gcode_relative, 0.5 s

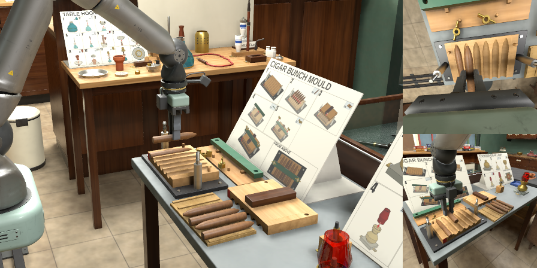R 514 48 103, 0 0 -100, -3 -100 0, 17. Camera 42 -1221 612, 37 86 -35, 92 -40 0

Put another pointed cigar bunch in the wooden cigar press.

G91 G1 X0.0 Y2.6 Z-47.5 A0.0 B0.3 C1.0 S11.5
